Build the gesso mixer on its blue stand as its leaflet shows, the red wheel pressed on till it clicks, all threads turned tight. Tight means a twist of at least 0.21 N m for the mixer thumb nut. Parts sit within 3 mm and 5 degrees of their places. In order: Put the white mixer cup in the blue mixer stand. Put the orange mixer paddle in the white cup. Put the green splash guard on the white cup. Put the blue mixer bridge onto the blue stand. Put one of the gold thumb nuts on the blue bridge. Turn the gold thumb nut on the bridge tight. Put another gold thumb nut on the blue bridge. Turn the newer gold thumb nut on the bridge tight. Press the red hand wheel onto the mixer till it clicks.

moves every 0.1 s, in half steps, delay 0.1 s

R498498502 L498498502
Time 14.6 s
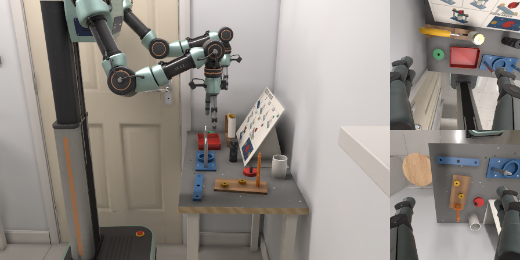C520 R512597544500600500495500600126t500425646i512574647m488574647e437564540 L533594672500600500505500400126t500575645i512426647m488426647e455553675

B501500497
B504499489
B509497478
B513495467
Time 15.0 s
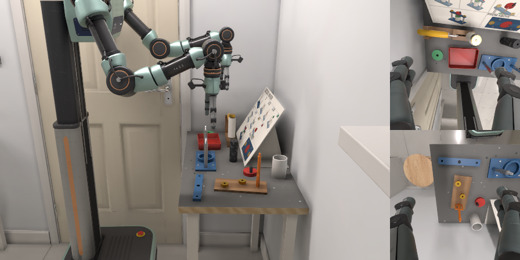C520 R511596540500600500498500600126t500425646i512574647m488574647e436564538 L535594668500600500502500400126t500575645i512426647m488426647e458552672

B517493456
B521492446
R498500496 L498498496 B524491439
B526489432
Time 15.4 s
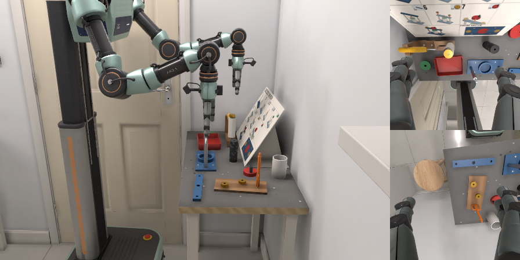C520 R504597515500600500516500599126t500425646i512574647m488574647e431564528 L551595637500600500484500401126t500575645i512426647m488426647e473552658

B529488425
B529488423
B530487420
B530487420
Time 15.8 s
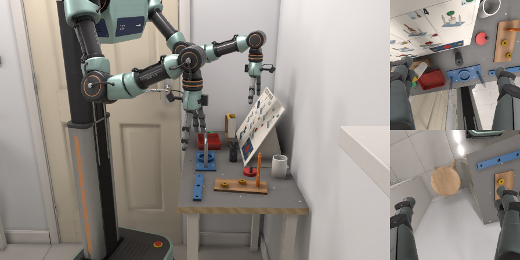C520 R488597485500600500538500592126t500425646i512574647m488574647e420564515 L562595593500600500462500408126t500575645i512426647m488426647e490552631

B531488421
B529488423
B528488426
B525489433
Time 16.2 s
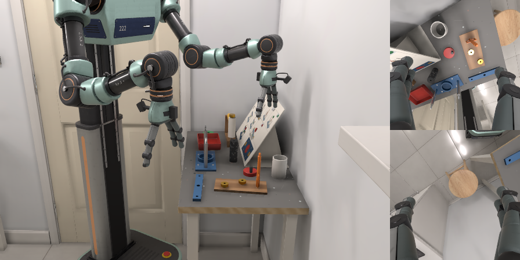C520 R470597463500600500556500583126t500425646i512574647m488574647e406564505 L563595554500600500444500417126t500575645i512426647m488426647e501553602

B523491441
B520493448
B516494458
B512495468
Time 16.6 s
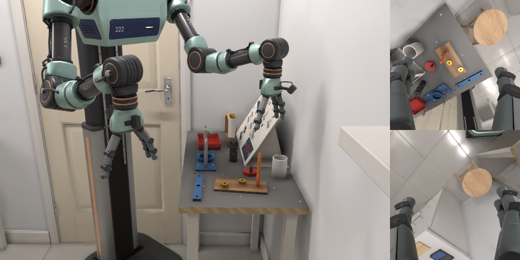C520 R451597448500600500569500572126t500425646i512574647m488574647e396564500 L558595521500600501431500428126t500575645i512426647m488426647e505553581

B508497479
hold
hold
hold
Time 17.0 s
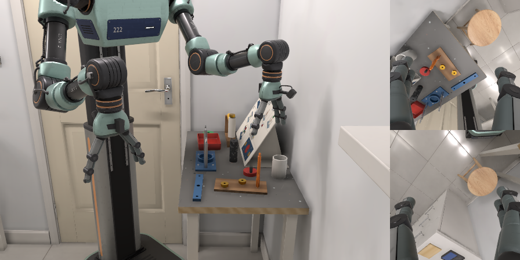C520 R447597446500600500571500571126t500425646i512574647m488574647e393564499 L556595517500600500429500429126t500575645i512426647m488426647e505553576

L512518529500522500500t500492500i500508500m500508500 B500500500
L524540551500544500500t500488500i500512500m500512500
L532556569500558500500t500488500i500512500m500512500
L537562579499566501500t500491500i500511500m500511500
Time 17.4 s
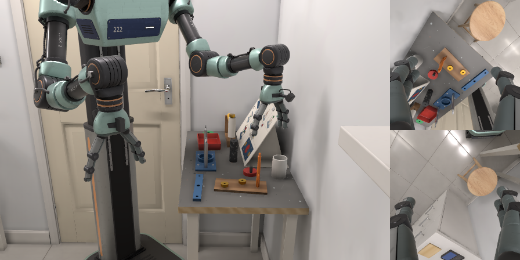C520 R447597446500600500571500571126t500425646i512574647m488574647e394564499 L560602526500600500413500450110t500564646i512437647m488437647e507557583

L539564586499570501500t500493500i500511500m500511500
L539562586500570500500t500494500i500511500m500511500
L539564586500570500500t500494500i500511500m500511500
L536562580500568500500t500494500i500504500m500504500
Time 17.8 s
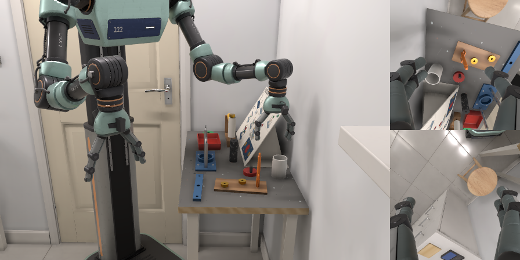C520 R448597446500600500571500571126t500425646i512574647m488574647e394564499 L570617545499600500400499505088t500556646i512451647m488451647e511562598

L537564581500570500500t500493500i500504500m500504500
L537564581499570499500t500492500i500504500m500504500
L537564581497570500500t500500499i500503500m500503500
L536562580500568500500t500489499i500513499m500513499
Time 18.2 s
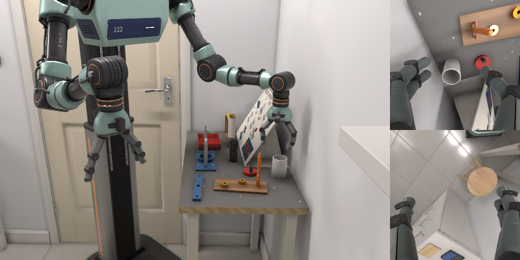C520 R448597446500600500571500571126t500425646i512574647m488574647e394564499 L577630560499600500413500548078t500549646i512454647m488454647e515564611

L535556575500562500500t500498500i500501500m500501500
L528548565500554500500i500501500m500501500
L515526537499532499500t500501500i500495500m500495500
L504508514
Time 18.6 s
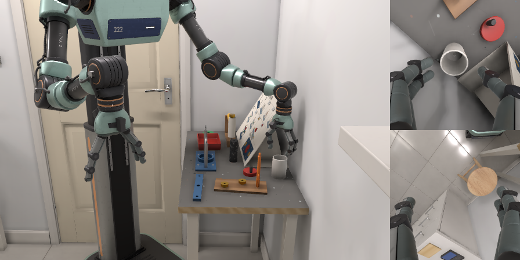C520 R448597446500600500571500571126t500425646i512574647m488574647e394564499 L583640573499600500437500577073t500546646i512456647m488456647e519563617

hold
hold
hold
hold
L497496500500502500500
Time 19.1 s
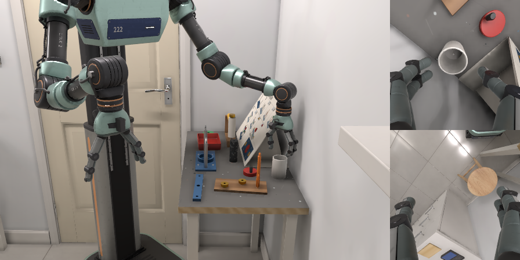C520 R448597446500600500571500571126t500425646i512574647m488574647e394564499 L583640573500600500436500577073t500546645i512455646m488455646e518563617

hold
L497496500500500500500
hold
hold
L500532500
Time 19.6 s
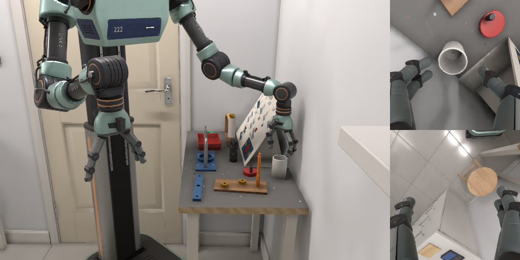C520 R448597446500600500571500571126t500425646i512574647m488574647e394564499 L582640573500600500437500578073t500546645i512455646m488455646e518563617

L501566496t500496500i500504500m500504500
L498568496t500495500i500505500m500505500
L499544499t500495500i500505500m500505500
L497524503t500498500i500501500m500501500
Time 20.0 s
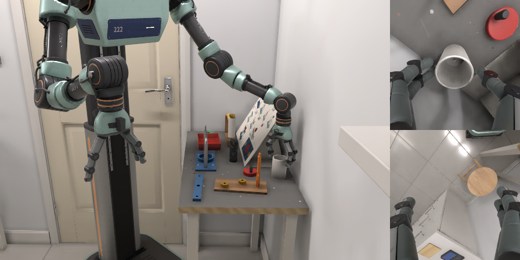C520 R448597446500600500571500571126t500425646i512574647m488574647e394564499 L583652572499600500437499578066t500542645i512459646m488459646e521560610

Lt500493500i500505500m500505500
Lt500497500i500503500m500503500
L497498503501500499500t500492499i500507500m500507500
Lt500495500
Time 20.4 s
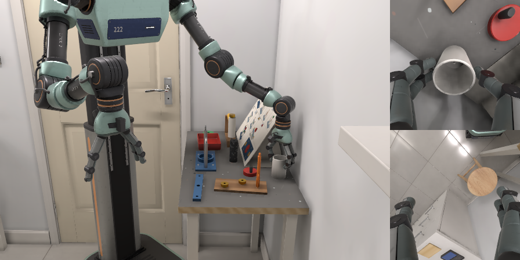C520 R448597446500600500571500571126t500425646i512574647m488574647e394564499 L583653573500600500437500578057t500537645i512463647m488463647e521560609

Lt500495500i500505500m500505500
Lt500501500i500501500m500499500
Lt500494499i500504499m500504499
Lt500487497i500509498m500509498
Lt500482496i500512498m500513498
Li500512498
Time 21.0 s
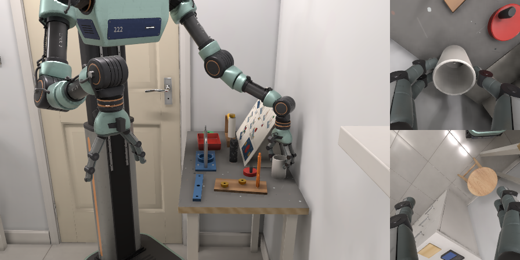C520 R448597446500600500571500571126t500425646i512574647m488574647e394564499 L583653572500600500437500578050t500533645i512466646m488466646e521560609

Lt500483496i500513498m500514498
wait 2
L490468505i500513498
L479440508
L458430514
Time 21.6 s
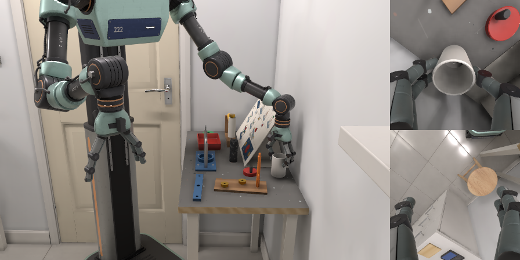C520 R448597446500600500571500571126t500425646i512574647m488574647e394564499 L581648573500600501437500578050t500533645i512466646m488466646e517563615

L441436517
L426442523
L418452526
L405466531
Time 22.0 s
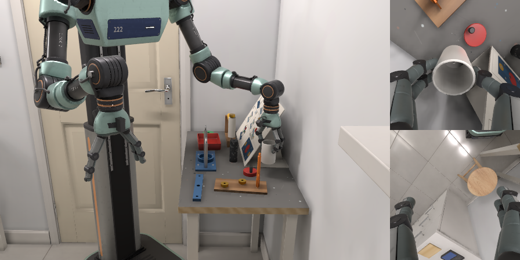C520 R448597446500600500571500571126t500425646i512574647m488574647e394564499 L567636577501600500437500578050t500533645i512466646m488466646e506569629

L400480534
L400496540
L402508544
L404510551
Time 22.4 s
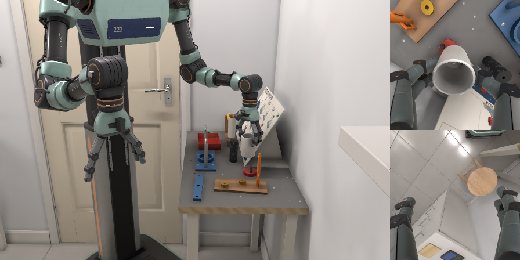C520 R448597446500600500571500571126t500425646i512574647m488574647e394564499 L546634584501600500437500578050t500533645i512466646m488466646e491572642

L410504556499500501500
L416498561
L417496566
L416502567
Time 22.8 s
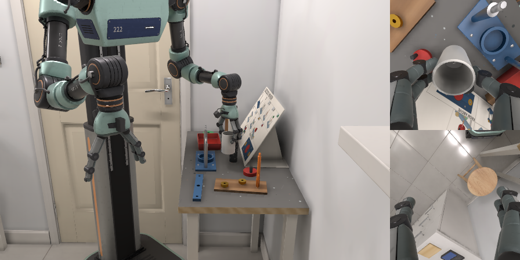C520 R448597446500600500571500571126t500425646i512574647m488574647e394564499 L525635598500600500437500578050t500533645i512466646m488466646e477568658

L417512563
L421522555
L427530545
L451524528
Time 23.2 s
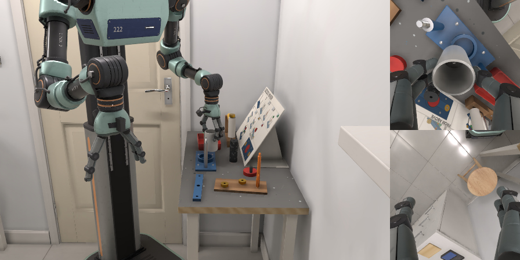C520 R448597446500600500571500571126t500425646i512574647m488574647e394564499 L511639608500600500437500578050t500533645i512466646m488466646e463561668

L478510513
hold
hold
hold
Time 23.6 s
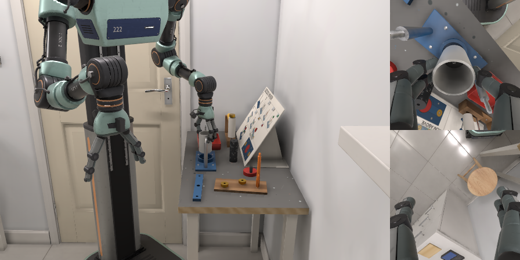C520 R448597446500600500571500571126t500425646i512574647m488574647e394564499 L508641609500600500437500578050t500533645i512466646m488466646e460560669

hold
hold
L497500503
L500500503
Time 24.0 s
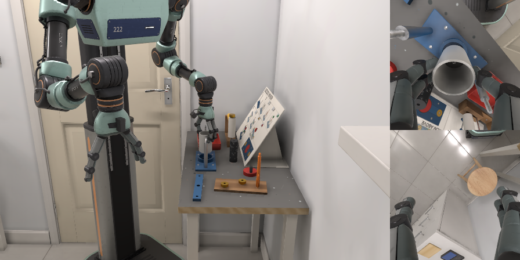C520 R448597446500600500571500571126t500425646i512574647m488574647e394564499 L508641610500600500437500578050t500533645i512466646m488466646e460560669

hold
hold
hold
L499514499
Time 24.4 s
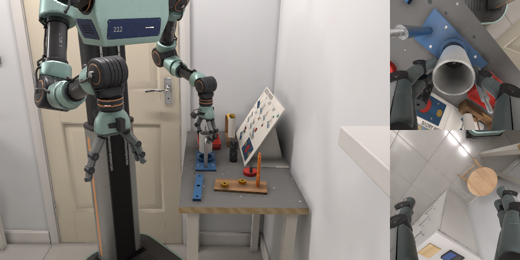C520 R448597446500600500571500571126t500425646i512574647m488574647e394564499 L508641610500600500437500578050t500533645i512466646m488466646e460560669

L498530496501500499500
L498532496
L499524499
L499522501
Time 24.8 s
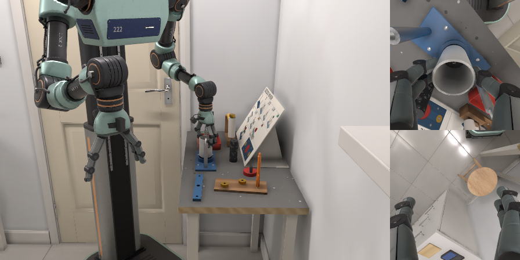C520 R448597446500600500571500571126t500425646i512574647m488574647e394564499 L508648609500600501437500578050t500533645i512466646m488466646e459562665

L499520501
L499516501
L499512501
hold
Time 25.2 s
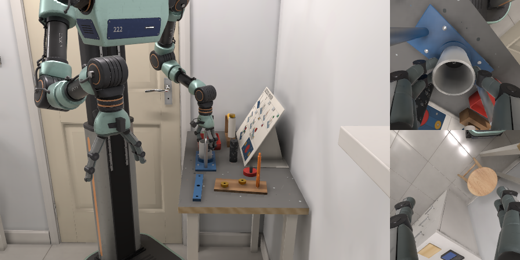C520 R448597446500600500571500571126t500425646i512574647m488574647e394564499 L508651609500600501437500578050t500533645i512466646m488466646e459563663

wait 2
Lt500487497i500510498m500510498
Lt500496500i500503500m500503500
Lt500501500i500499500m500499500
Lt500502500i500498500m500498500
Lt500503500i500497500m500497500
Lt500504500i500496500m500496500
Lt500510500i500491500m500491500
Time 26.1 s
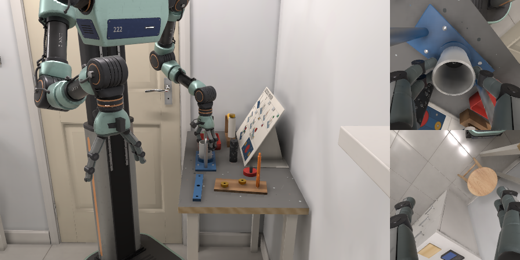C520 R448597446500600500571500571126t500425646i512574647m488574647e394564499 L508651609500600501437500578056t500537645i512463647m488463647e459563663

L499500501i500493500m500493500
Lt500506500
hold
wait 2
L500462503
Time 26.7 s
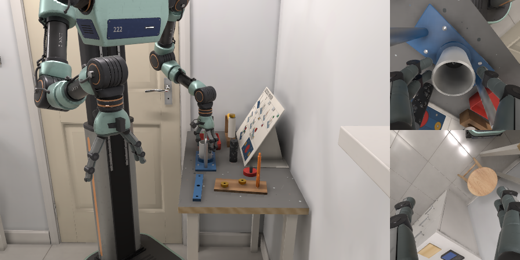C520 R448597446500600500571500571126t500425646i512574647m488574647e394564499 L508651609500600501437500578071t500545645i512457647m488456647e458563663

L504426498
L522410482
L540416464t500496500i500504500m500504500
L560430441t500488500i500512500m500512500
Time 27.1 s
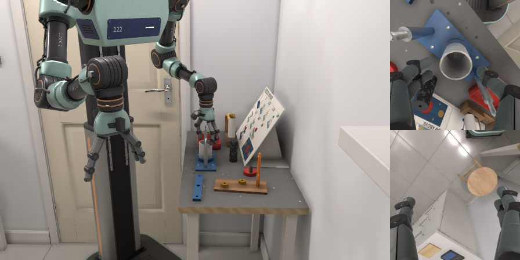C520 R447597446500600500571500571126t500425646i512574647m488574647e394564499 L511637606501600500437500578071t500545645i512456647m488456647e464562666

L569448425t500488500m500512500
L569462414t500488500i500512500m500512500
L564472410t500488500i500512500m500512500
L563476409t500498500i500501500m500501500
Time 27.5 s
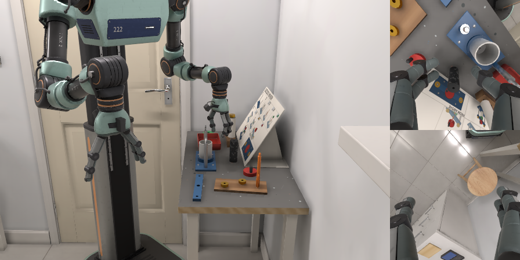C520 R448597446500600500571500571126t500425646i512574647m488574647e394564499 L526627590500600501437500578046t500532646i512469647m488468647e475572648

L563476409499500501500t500493498i500505499m500505499
L564476407t500496500i500505500m500505500
L566480408i500505500m500505500
L566490408i500504500m500504500
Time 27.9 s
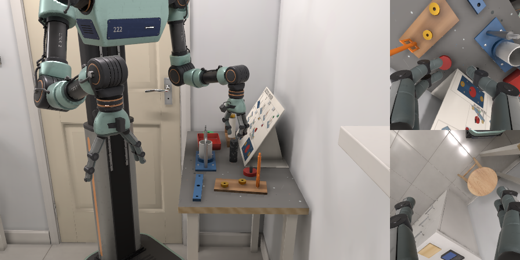C520 R448597446500600500571500571126t500425646i512574647m488574647e394564499 L540622570499600500437499578032t500525645i512475646m488475646e487574624

L564502410t500496499i500503499m500503499
L561512417t500489497i500508498m500508498
L551518431t500497500i500502500m500502500
L530512463t500503501i500499501m500499501
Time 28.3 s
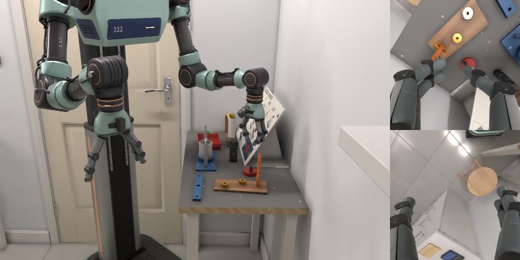C520 R448597446500600500571500571126t500425646i512574647m488574647e394564499 L553624552499600501437499578020t500518644i512480645m488480645e498570606

hold
hold
hold
hold
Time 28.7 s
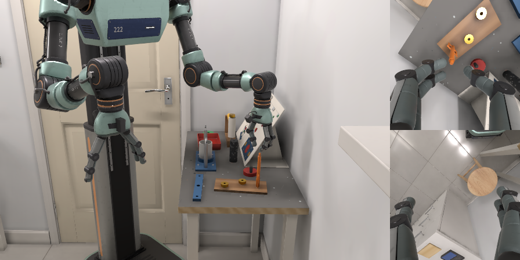C520 R447597446500600500571500571126t500425646i512574647m488574647e394564499 L556625549499600500437500578027t500523645i512478647m488478647e499569605

hold
L501500499
hold
hold
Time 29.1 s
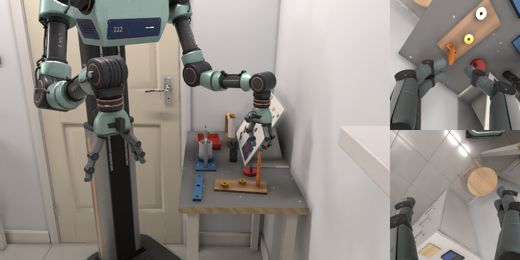C520 R448597446500600500571500571126t500425646i512574647m488574647e394564499 L556625549500600500437500578028t500523645i512478647m488478647e500569605

hold
L500538500
L503576497t500496500i500504500m500504500
L501578499t500495500i500505500m500505500
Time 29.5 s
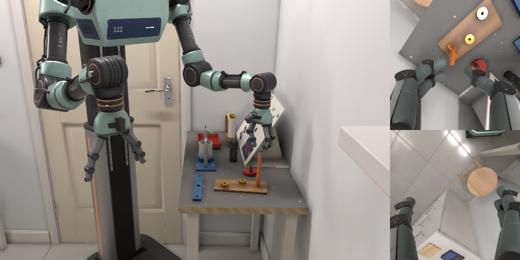C520 R447597446500600500571500571126t500425646i512574647m488574647e394564499 L556633548499600500437499578027t500523645i512479647m488478647e500569604

L500552500499500499500i500505500m500505500
L499528501t500498500i500502500m500502500
Lt500497499i500503499m500503499
Lt500498500i500502500m500502500
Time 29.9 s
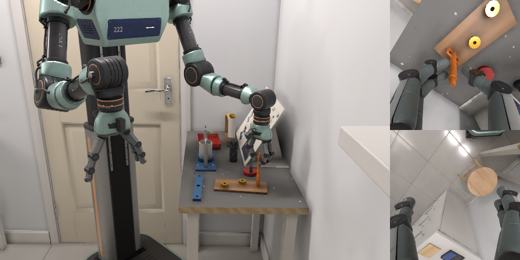C520 R448597446500600500571500571126t500425646i512574647m488574647e394564499 L557641548500600500437500578018t500518645i512483647m488483647e500568603

Lt500498499i500502499m500502499
Lt500498500i500502500m500502500
Lt500496500i500504500m500504500
Lt500497501
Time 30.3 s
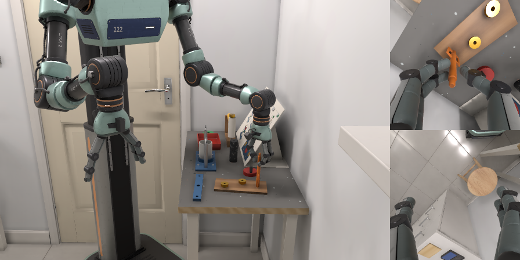C520 R448597446500600500571500571126t500425646i512574647m488574647e394564499 L557641548500600500437500578011t500514645i512486646m488486646e500569603

Lt500497501i500504501m500504501
Lt500496500i500504500m500504500
Lt500495500i500505500m500505500
Lt500495500i500506500m500505500
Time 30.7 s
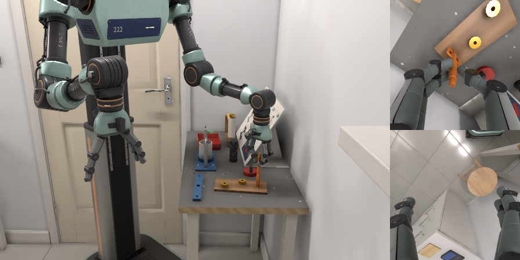C520 R448597446500600500571500571126t500425646i512574647m488574647e394564499 L557641548500600500437500578004t500511645i512490647m488490647e500569603

Lt500499500i500505500m500505500
Lt500498499i500501499m500501499
Lt500495497i500503498m500503498
Lt500493497
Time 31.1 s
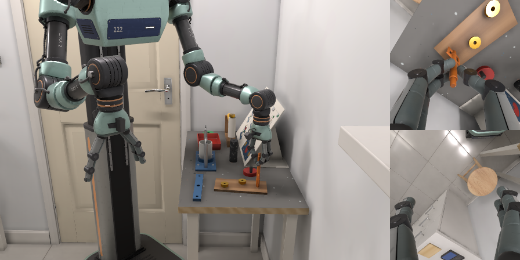C520 R448597446500600500571500571126t500425646i512574647m488574647e394564499 L557641548500600500437500578001t500510646i512492647m488491647e500569603

Li500504498m500504498
hold
Lm500505498
hold
